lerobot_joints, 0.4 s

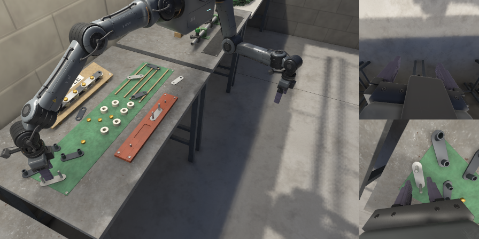R joints 22 96 -102 43 -17 52 15, 36 -890 913, 0 0 -100, -86 51 0, 39. L joints 17 -2 -7 84 0 -101 7, 526 185 823, 0 0 -100, 0 -100 0, 94. Torso joints 467. Base. Camera 729 -1031 1726, -42 57 -71, 80 60 2
{"right_j1.pos": 22.4, "right_j2.pos": 96.3, "right_j3.pos": -102.0, "right_j4.pos": 43.0, "right_j5.pos": -17.1, "right_j6.pos": 51.8, "right_j7.pos": 15.5, "right_grip.pos": 42, "left_j1.pos": 16.9, "left_j2.pos": -2.1, "left_j3.pos": -6.7, "left_j4.pos": 83.9, "left_j5.pos": -0.3, "left_j6.pos": -100.9, "left_j7.pos": 7.4, "left_grip.pos": 100, "t1.pos": 467.2, "forward.pos": 0.0, "left.pos": 0.0, "turn_left.pos": 0.0}

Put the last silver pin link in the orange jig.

{"right_j1.pos": 23.2, "right_j2.pos": 89.0, "right_j3.pos": -117.9, "right_j4.pos": 35.9, "right_j5.pos": 7.8, "right_j6.pos": 53.1, "right_j7.pos": 37.0, "right_grip.pos": 42, "left_j1.pos": 16.8, "left_j2.pos": -2.1, "left_j3.pos": -6.7, "left_j4.pos": 83.8, "left_j5.pos": -0.3, "left_j6.pos": -100.8, "left_j7.pos": 7.4, "left_grip.pos": 100, "t1.pos": 467.2, "forward.pos": 0.1, "left.pos": 0.0, "turn_left.pos": 0.0}
